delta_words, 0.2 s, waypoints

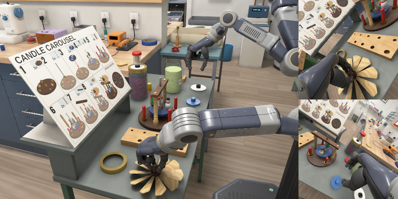R 199 387 1018, -5 99 -13, -95 -1 30, 38, tips 15 20 124, 24 73 126, 6 73 126, -10 40 66, -22 40 59. L 5 529 557, 0 100 0, 75 0 -66, 11, tips 15 -31 124, 24 -57 126, 6 -58 125, -10 -40 66, -21 -39 59. Base. Camera 1380, -1 47 88, 100 2 0

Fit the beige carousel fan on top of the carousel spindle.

R up 1 tipaway 0 open 1t500500500i500500500m500500500r500500500l501500499 L up 40 tipaway 0 close 11t501490497i499506498m500503498r500500497l501500497 B500500500
